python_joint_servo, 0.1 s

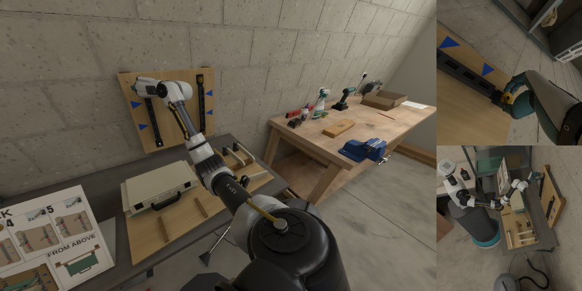R joints 59 26 82 47 -53 -106, 734 -396 450, 93 -38 0, 38 93 -1, 22, tips 16 28 124, 25 64 125, 7 65 125, -10 43 56, -22 42 50. Torso joints 366. Base. Head -51 36. Camera 60 -73 632, 49 -63 -60, -78 -63 2
arm.servo_j([1.026, 0.454, 1.436, 0.821, -0.932, -1.853])
arm.gripper.move(0.022)
arm.move_thumb(0.016, 0.028, 0.124)
arm.move_index(0.025, 0.064, 0.125)
arm.move_middle(0.007, 0.065, 0.125)
arm.move_ring(-0.010, 0.043, 0.056)
arm.move_little(-0.022, 0.042, 0.050)
torso.move(0.366)
base.move(0.000, 0.000, 0.000)
head.move(-0.895, 0.620)

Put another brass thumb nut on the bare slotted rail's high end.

arm.servo_j([1.046, 0.449, 1.402, 0.827, -0.926, -1.876])
arm.gripper.move(0.007)
arm.move_thumb(0.018, 0.065, 0.107)
arm.move_index(0.021, 0.048, 0.119)
arm.move_middle(0.005, 0.043, 0.114)
arm.move_ring(-0.010, 0.043, 0.055)
arm.move_little(-0.021, 0.041, 0.051)
head.move(-0.894, 0.620)
